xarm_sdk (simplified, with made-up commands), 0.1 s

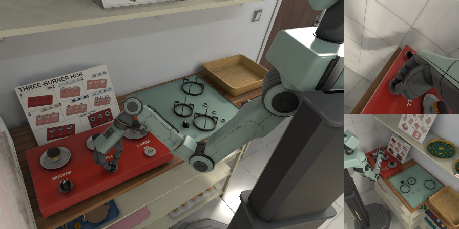R 242 503 111, -7 -2 -100, -37 93 1, 8, tips 19 42 147, 30 69 150, 8 69 148, -13 51 67. Base. Camera -385 467 909, 72 -23 -65, -22 -97 9
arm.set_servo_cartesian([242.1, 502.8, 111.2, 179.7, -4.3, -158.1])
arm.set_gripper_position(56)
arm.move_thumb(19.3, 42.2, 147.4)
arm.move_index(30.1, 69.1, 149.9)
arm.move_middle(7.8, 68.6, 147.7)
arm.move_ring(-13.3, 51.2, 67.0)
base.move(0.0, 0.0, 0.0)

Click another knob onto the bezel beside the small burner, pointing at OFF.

arm.set_servo_cartesian([242.6, 503.0, 111.7, 179.8, -4.0, -158.1])
arm.set_gripper_position(70)
arm.move_thumb(19.3, 40.9, 147.6)
arm.move_index(30.1, 70.1, 149.9)
arm.move_middle(7.8, 69.7, 147.9)
arm.move_ring(-13.3, 51.2, 66.9)
